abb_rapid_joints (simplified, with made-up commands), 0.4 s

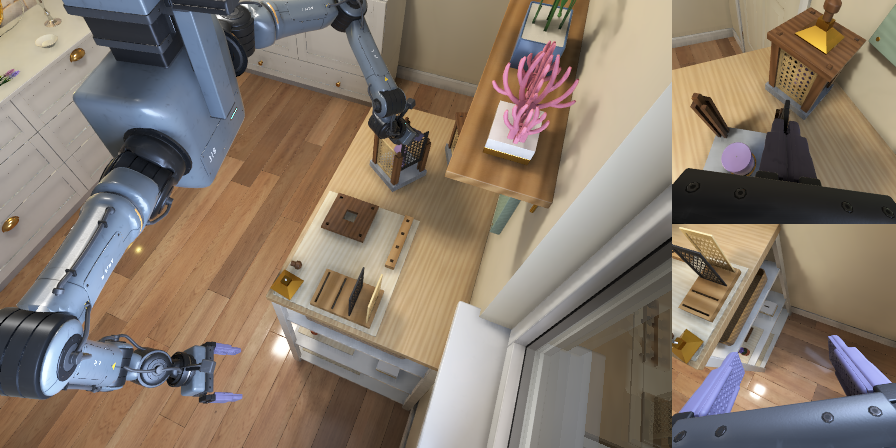R joints -31 116 -70 128 50 -2 -112, 212 -456 1062, 58 24 -77, 37 -93 -1, 94. L joints 81 50 -118 98 -57 -60 1, 540 423 1038, 55 54 -64, 70 -72 0, 4. Torso joints 698. Base. Camera 507 -608 2045, -13 52 -84, 97 23 -2
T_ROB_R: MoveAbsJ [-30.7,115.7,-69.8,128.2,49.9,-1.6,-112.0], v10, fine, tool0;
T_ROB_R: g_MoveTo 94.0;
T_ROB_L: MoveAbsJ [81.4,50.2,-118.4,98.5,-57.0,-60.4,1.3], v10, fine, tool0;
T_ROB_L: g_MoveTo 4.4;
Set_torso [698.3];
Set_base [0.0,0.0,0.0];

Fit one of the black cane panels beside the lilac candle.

T_ROB_L: MoveAbsJ [77.4,46.6,-122.7,92.3,-45.8,-60.2,-3.1], v150, fine, tool0;
T_ROB_L: g_MoveTo 0.4;
Set_base [0.0,-0.1,0.0];
